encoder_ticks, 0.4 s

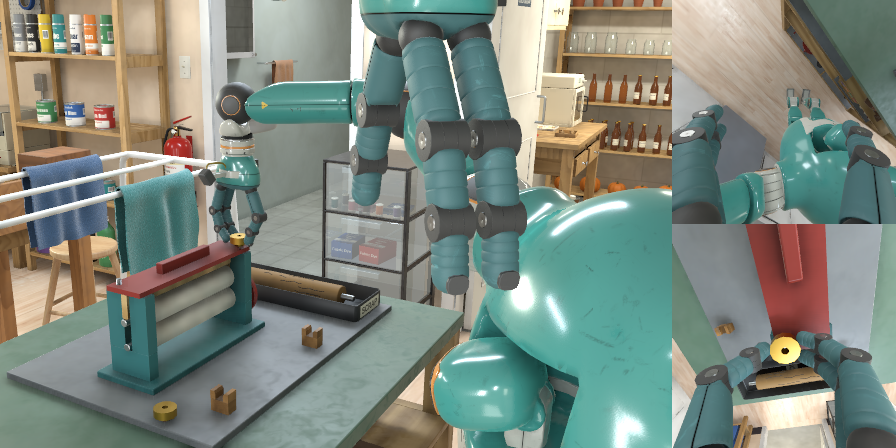R joints 84 117 -85 74 -69 88 -152, 285 -694 1054, 0 0 -100, 61 -79 0, 28, tips 0 -23 146, 12 22 147, -12 23 147. L joints 143 73 -79 96 -44 115 -25, 316 195 1325, 0 0 -100, 0 -100 0, 126, tips 0 75 145, 12 -74 147, -12 -74 147. Torso joints 476. Base. Camera 449 521 1416, -26 -93 -27, -96 27 1
3002,3381,1079,2891,1265,3044,314,28,0,-23,146,12,22,147,-12,23,147,3672,2879,1145,3144,1550,3358,1763,126,0,75,145,12,-74,147,-12,-74,147,476,0,0,2048

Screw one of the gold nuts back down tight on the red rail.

2977,3383,1099,2895,1270,3039,606,9,0,6,133,12,0,139,-12,1,138,3673,2879,1145,3145,1550,3358,1763,126,0,75,145,12,-74,147,-12,-74,147,476,0,0,2048
